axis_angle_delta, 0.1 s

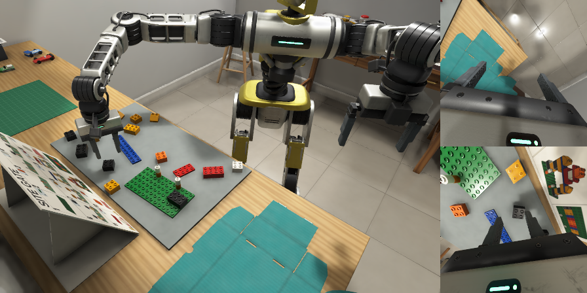R 417 -507 88, 0 1 -100, 61 -79 -1, 47. L 499 157 286, 0 0 -100, 0 100 0, 110. Base. Camera 991 -116 661, -75 -7 -66, -13 99 3

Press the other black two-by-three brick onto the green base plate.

right position: -2.5 -5.9 -1.0; rotation: -0.11 0.03 -0.99 6.0
left position: 0.0 0.0 0.0
base: 0.0 0.0 0.0
